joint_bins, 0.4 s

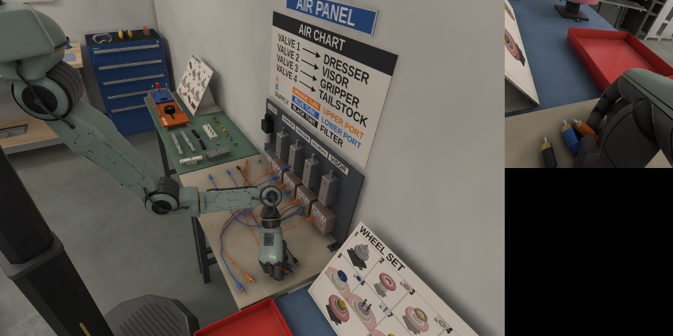R joints 41 23 67 -40 -92 122, 404 -480 -3, 12 -28 -95, -92 -38 0, 3, tips 23 39 128, 25 70 130, 8 52 84, -13 49 75. Torso joints 744. Base. Camera -123 -789 889, 61 52 -60, 65 -76 1

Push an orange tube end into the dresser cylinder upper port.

128 128 128 128 128 128 0 128 134 125 129 122 126 128 128 125 128 128 126 128 128 128 128
